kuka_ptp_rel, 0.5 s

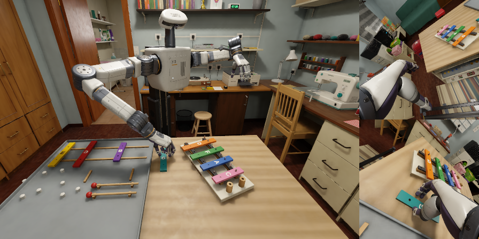R joints 76 87 -107 108 110 -31 -50, 419 -378 20, 0 0 -100, 63 77 0, 33, tips 15 26 124, 24 73 126, 6 74 125, -10 41 66, -21 39 59. L joints 99 68 -76 129 -94 75 -144, 450 201 309, 0 0 -100, -88 48 0, 96, tips 15 12 123, 21 -106 124, 4 -106 125, -13 -107 122, -28 -104 102. Torso joints 708. Base. Camera 935 -762 533, -65 62 -45, 69 72 -1

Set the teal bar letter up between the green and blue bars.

R: PTP_REL {A1 -0.14, A2 1.33, A3 0.41, A4 0.31, A5 0.07, A6 -0.55, A7 -0.40}
R: GRIP(37.6)
R: SET_thumb({thumb_x -0.8, thumb_y -7.6, thumb_z 0.9})
L: PTP_REL {A1 -0.01, A2 0.09, A3 0.01, A4 0.08, A5 0.00, A6 -0.03, A7 -0.01}
